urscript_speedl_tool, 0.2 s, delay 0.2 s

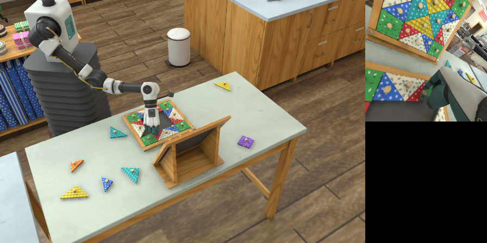R -158 1148 1168, 0 100 0, 10 0 -99, 5, tips 15 30 125, 16 56 127, 7 44 66, -10 41 60, -22 41 54. Base. Camera 1182, -2 68 74, 100 2 0

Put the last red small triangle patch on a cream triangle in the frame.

speedl(in_tool([-0.007, 0.005, -0.060, 0.00, 0.00, 0.00]), a=5)
rq_move(177)
set_thumb([0.000, -0.051, -0.001])
set_index([-0.005, 0.088, -0.004])
set_middle([0.000, -0.005, 0.025])
set_ring([0.001, -0.002, 0.022])
set_little([-0.001, 0.000, 0.010])
set_base([0.000, 0.000, 0.00])
